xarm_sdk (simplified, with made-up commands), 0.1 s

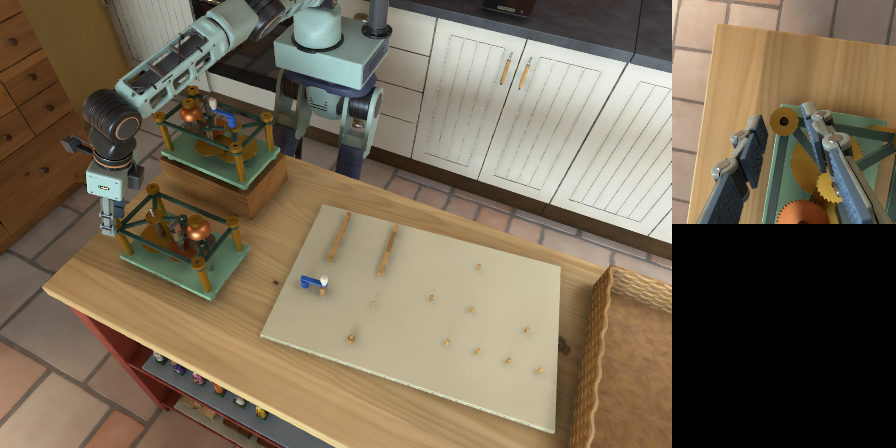R 756 -111 966, 13 -31 -94, -92 -39 -1, 38. Base. Camera 1120 558 1703, -58 -26 -77, -42 91 1
arm.set_servo_cartesian([756.4, -111.5, 965.7, -179.7, -19.7, -67.5])
arm.set_gripper_position(231)
base.move(0.0, 0.0, 0.0)

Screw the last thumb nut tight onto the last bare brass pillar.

arm.set_servo_cartesian([756.4, -112.5, 965.4, -179.7, -19.7, -50.9])
base.move(0.1, 0.1, 0.0)
